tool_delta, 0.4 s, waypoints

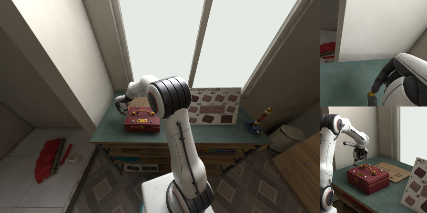R -308 615 593, -16 97 -16, -74 -1 68, 2, tips 24 49 155, 26 81 157, 9 64 89, -15 61 80, -31 59 73. Base. Camera 708, 0 68 74, 100 0 0

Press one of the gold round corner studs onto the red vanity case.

R520414475500473508498t501504498i501495498m500500500r500500500l501500500
